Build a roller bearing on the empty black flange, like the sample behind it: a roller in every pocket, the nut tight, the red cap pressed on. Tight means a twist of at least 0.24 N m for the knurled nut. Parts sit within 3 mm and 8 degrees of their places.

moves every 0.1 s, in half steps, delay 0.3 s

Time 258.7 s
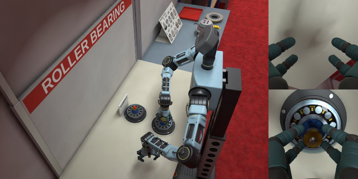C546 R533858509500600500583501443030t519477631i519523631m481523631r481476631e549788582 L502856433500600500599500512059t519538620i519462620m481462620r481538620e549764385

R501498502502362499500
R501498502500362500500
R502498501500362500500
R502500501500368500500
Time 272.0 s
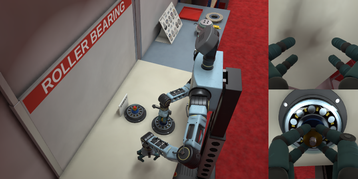C546 R533859509500600500548500588007t520489630i519512630m481513631r481487631e595814554 L502856432500600500599500512059t519538620i519462620m481462620r481538620e549764385

hold
R502496501500492500500t499511495m500480490
R502496501500484500500t499506497i500488494m500486493r500514493
R502496501500466500500t499496500i500501499m500499498r500501498
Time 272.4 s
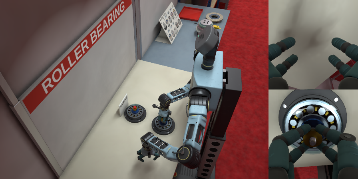C546 R533859509500600500550500586007t520489630i519512630m481513631r481487631e595814553 L502856433500600500599500512059t519538620i519462620m481462620r481538620e549764385

R502496501500446500500t499489501i500510501m500509500r500492500
R502496499500418500500t499489501i500512501m500511501r500491500
R502498499500394500500t499490501i500512501m500511501r500492500
R502498499500378500500t499496501i500506501m500505501
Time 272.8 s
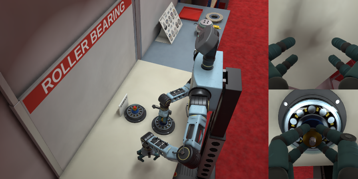C546 R533859509500600501540499591011t520486630i519513630m481514630r481484631e594814554 L502856433500600500599500512059t519538620i519462620m481462620r481538620e549764385

R502500501499372498500t499500500i500501500m500501500r500499500
R501498502498370499500t500501500e446488554
R501500502498370499500t500501500
R501500502498370499500
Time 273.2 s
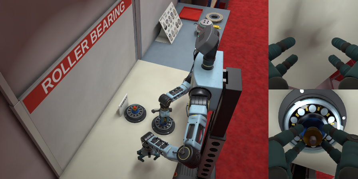C546 R533859509500600501481499598033t519475631i519524631m481524631r481476631e589814560 L502856433500600500599500512059t519538620i519462620m481462620r481538620e549764385

R502500501499370498500
R502498501499372498500
R502498501499372498500e446472537
R501498502499372498500
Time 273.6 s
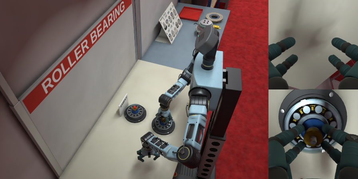C546 R533859509500600501418499557031t518477631i519523631m481523631r481477631e580812569 L502856433500600500599500512059t519538620i519462620m481462620r481538620e549764385

R501498502499370498500
R502498501499370498500
R502498501499372498500
R502498501499372498500
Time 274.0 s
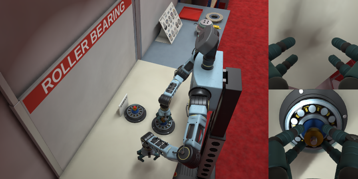C546 R533859509499600501401500485031t518477631i519523631m481523631r481477631e572808575 L502856433500600500599500512059t519538620i519462620m481462620r481538620e549764385

R502500501499372498500
R502500501499372498500
R502500501499372498500
R502498501499370498500e455458510
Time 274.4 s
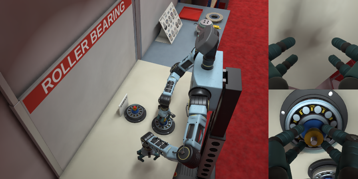C546 R533859509499600501439500421031t518477631i519523631m481523631r481477631e564803579 L502856433500600500599500512059t519538620i519462620m481462620r481538620e549764385

R502498501499370498500
R501498502499372498500
R501500502502378499500
R501500502502414499500
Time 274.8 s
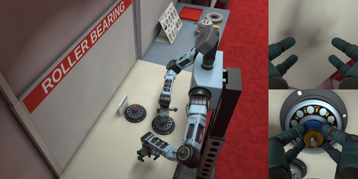C546 R533859509499600500510500401031t518477631i519523631m481523631r481477631e557796581 L502856433500600500599500512059t519538620i519462620m481462620r481538620e549764385

R502498501500454500500
hold
hold
R502500501
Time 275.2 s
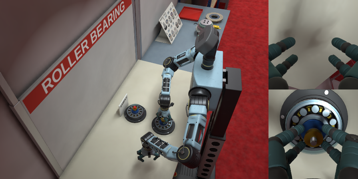C546 R533859509500600501567501426031t518477631i519523631m481523631r481477631e551790582 L502856433500600500599500512059t519538620i519462620m481462620r481538620e549764385

R502500501500500500500
hold
R502500501500504500500t500505500i500496500m500496500r500504500
R502500501500510500500
R502498501500522500500t500505500i500496500m500496500r500504500
R502498501500534500500t500505500i500496500m500496500r500504500
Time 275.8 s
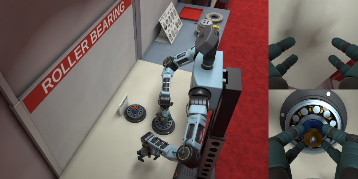C546 R533859509500600500570500428031t518477631i519523631m481523631r481477631e550790582 L502856433500600500599500512059t519538620i519462620m481462620r481538620e549764385

R502498501500552500500t500505500i500496500m500496500r500504500
R502500501500574500500t500505500i500496500m500496500r500504500
R502500501501592502500t500501499i500496500m500498500r500501500
R502500501501604502500i500499500m500501500r500498500
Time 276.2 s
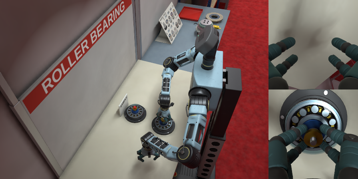C546 R533859509500600500562500421020t518483631i519519631m481519631r481481631e551791582 L502856433500600500599500512059t519538620i519462620m481462620r481538620e549764385

R502500501501612502500t500506497i500493497m500492497r500507497
R502500501501614502500t500512496i500486494m500483493r500516494
R502500501499616502500t500516493i500480490m500476489r500522490e533528491
R502498501499616502500t500514494i500481491m500478490
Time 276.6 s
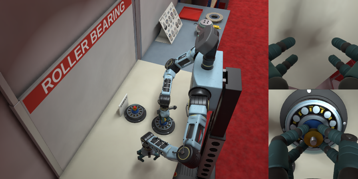C546 R533859509500600501517501402015t519485631i519515631m481518631r481483631e555795581 L502856433500600500599500512059t519538620i519462620m481462620r481538620e549764385

R502498501498604501500r500519491
R503498503500584500500t499511495
R501498504500566500500
R501498504501556502500
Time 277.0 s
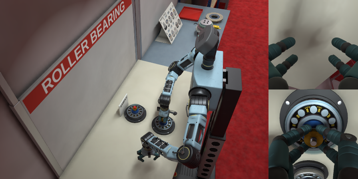C546 R533859509500600501452500412006t519490629i519512629m481515630r481486630e561800580 L502856433500600500599500512059t519538620i519462620m481462620r481538620e549764385

R501498504501552502500
R501498504501550502500
R501498504500550500500
R501498504500550500500
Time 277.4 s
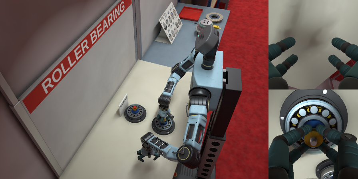C546 R533859509500600500419501442006t519490629i519512629m481515630r481487629e566804578 L502856432500600500599500512059t519538620i519462620m481462620r481538620e549764385

R503498503500550500500
R503498503501550502500
R503498503501550502500
R501498504501550502500
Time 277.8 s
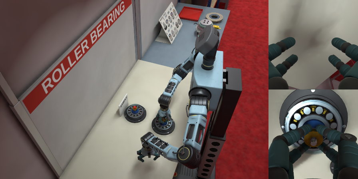C546 R533859509500600501405500469006t519490629i519512629m481515630r481487629e569806576 L502856432500600500599500512059t519538620i519462620m481462620r481538620e549764385

R503498503500550500500
R503498503500550500500e514508490
R503498503500550500500
R503498505501550502500
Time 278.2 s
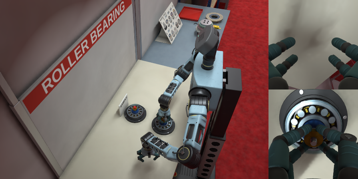C546 R533859509500600501400500498006t519490629i519512629m481515630r481487629e572808574 L502856432500600500599500512059t519538620i519462620m481462620r481538620e549764385

R503498505501550502500
R503498505501550502500
R503498505500550500500
R503496505500552500500
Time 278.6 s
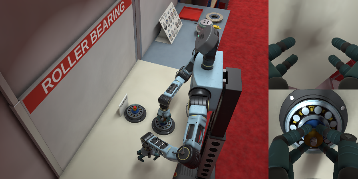C546 R533859509500600501403500524006t519490629i519512629m481515630r481487629e575810572 L502856432500600500599500512059t519538620i519462620m481462620r481538620e549764385

R503498505500552500500
R503498505501552502500
R503498505501550502500
R503496505501550502500
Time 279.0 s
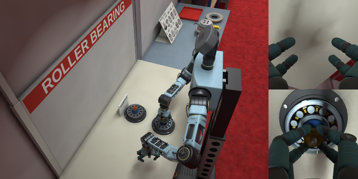C546 R533859509500600501416500554006t519490629i519512629m481514630r481487629e579811570 L502856432500600500599500512059t519538620i519462620m481462620r481538620e549764385

R503496505500546500500e513506486
R503496503500536500500
R503498503500526500500
R503498503500500500500
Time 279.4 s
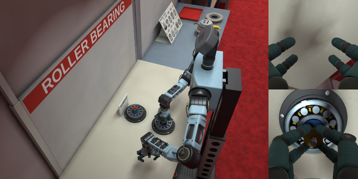C546 R533859509500600500435500576005t519490629i519511629m481514630r481487629e582813567 L502856432500600500599500512059t519538620i519462620m481462620r481538620e549764385

hold
hold
hold
hold
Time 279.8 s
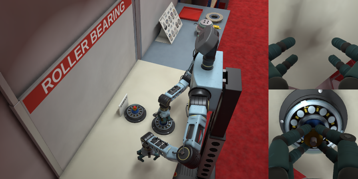C546 R533859509501600500447500585005t519490629i519511629m481514630r481487629e583813566 L502856433500600500599500512059t519538620i519462620m481462620r481538620e549764385

Ri500485493m500482492r500517492
R503500503t500505498i500493497m500491497r500509497
Rt500499500i500501500m500501500r500499500
Rt500498500i500502500m500502500r500498500
R503498503t500496500i500504500m500504500r500496500
R503492503t499487501i500513501m500512500r500488500
R505482503t499479501i500521501m500519500r500481500
R504466501t499482501i500522501m500515501r500483501
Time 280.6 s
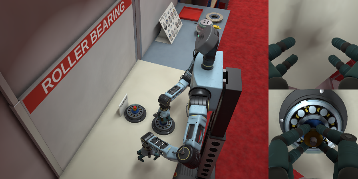C546 R533859509501600500445500583009t520488629i519512629m481516630r481485630e583813566 L502856433500600500599500512059t519538620i519462620m481462620r481538620e549764385

R505454503t499492501i500511501m500507501r500493501
R511454520500498500500i500502500m500501500
R524462543501496502500i500498500m500499500r500502500
R540480572501494502500t500501500
